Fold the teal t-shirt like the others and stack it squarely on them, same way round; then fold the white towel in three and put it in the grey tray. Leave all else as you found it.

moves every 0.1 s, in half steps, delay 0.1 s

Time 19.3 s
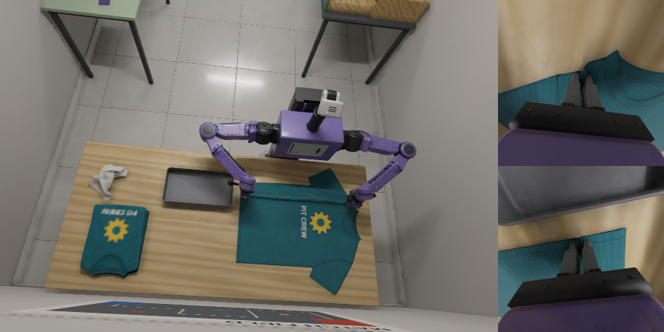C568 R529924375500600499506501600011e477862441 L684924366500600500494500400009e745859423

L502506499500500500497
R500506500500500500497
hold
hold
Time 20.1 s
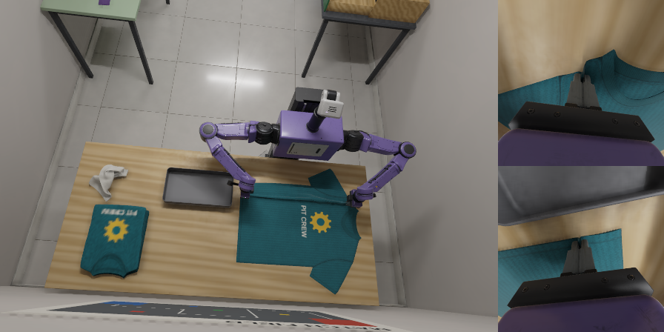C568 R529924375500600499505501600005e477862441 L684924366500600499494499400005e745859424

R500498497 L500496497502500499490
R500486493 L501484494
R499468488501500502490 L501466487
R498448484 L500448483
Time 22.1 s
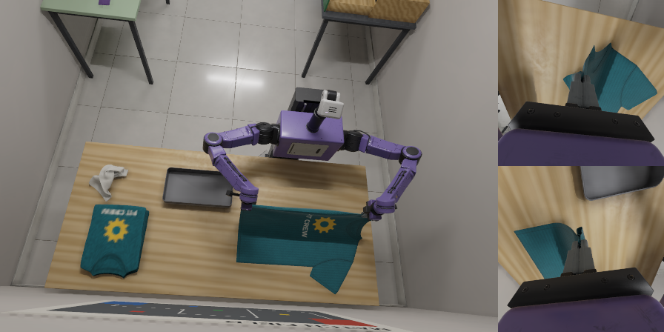C568 R527877347500600501505499600004e484844417 L683877338500600500494500400004e733835405

R496446426 L496446426e453468453
R496448424 L496448424e449472451
R497450421 L497450421e445476448
R497454421 L497454421
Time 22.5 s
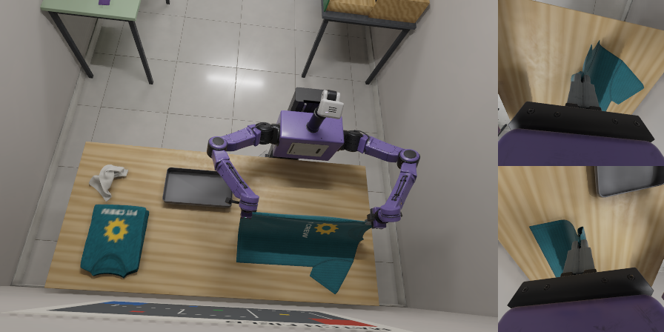C568 R526869335500600501505499600004e490838408 L682869326500600501494501400004e726829398

R496460424 L496460424
R495466429e550486446 L495466429
R496474441 L498474442
R497480455 L497480455
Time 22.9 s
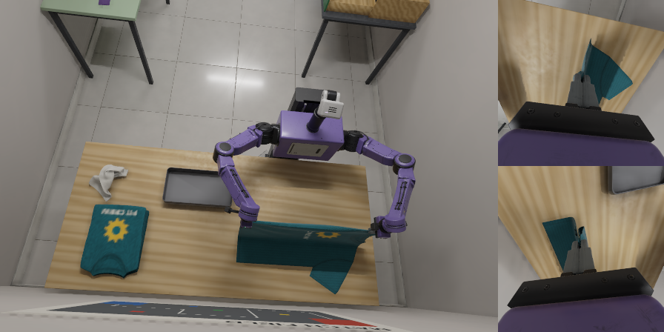C568 R526863323500600501505499600004e498834399 L682863314500600501494501400004e717826390

R498490474 L500488473
hold
hold
R500498500
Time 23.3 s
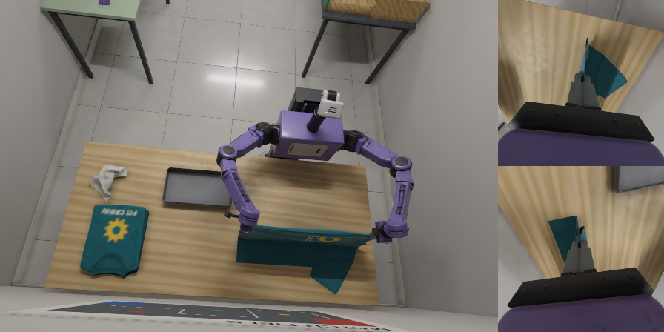C568 R526861319500600500505500600004e502833395 L681861310500600500494500400004e711825386

hold
hold
hold
hold
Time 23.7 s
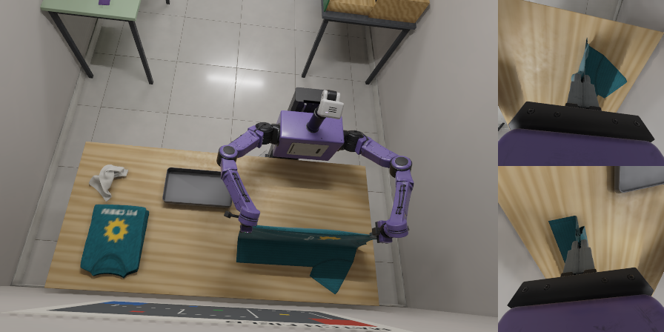C568 R526861319500600500505500600004e502833395 L681861310500600500494500400004e711825386

hold
L503498500
hold
hold
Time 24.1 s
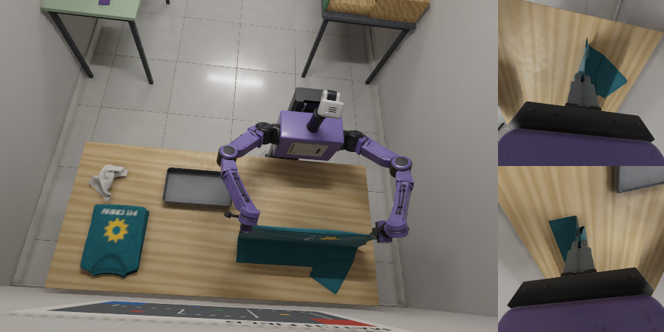C568 R526861319500600500505500600004e502833395 L682861310500600500494500400004e711825386

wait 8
R500506503 L501506504
R499512508 L500514510
R499524516 L502524516
R501532522 L501532522
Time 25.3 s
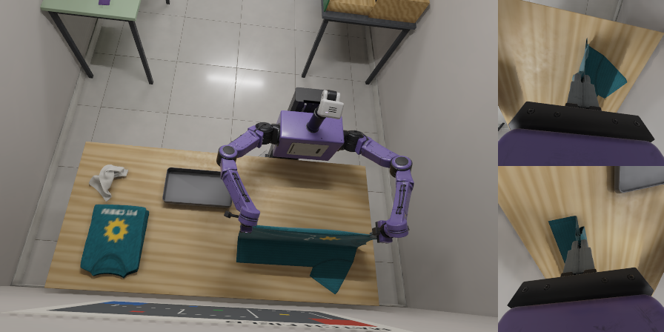C568 R526861319500600500505500600004e502833395 L682861310500600500494500400004e712825386

R500542527 L500540527
R501548532 L502548533
R502552536 L502552536e541526522
R503552538 L503552538
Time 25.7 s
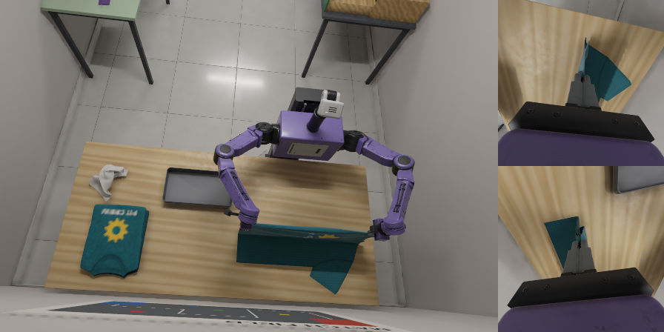C568 R526867323500600500505500600004e498836398 L682867314500600500494500400004e716827389

R502550540 L502550540
R502550543 L503550542
R502550543 L503550545
R503550545 L503548545
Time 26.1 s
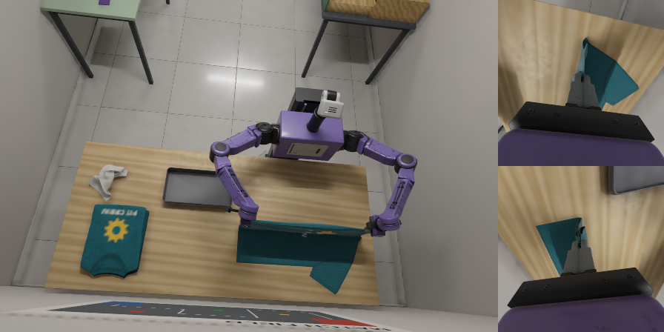C568 R526875329500600500505500600004e492840403 L682875320500600500494500400004e723831393

R503548545 L501548546
R501548546 L503548545
R501546546e473532534 L501548546
R501546546 L503546548
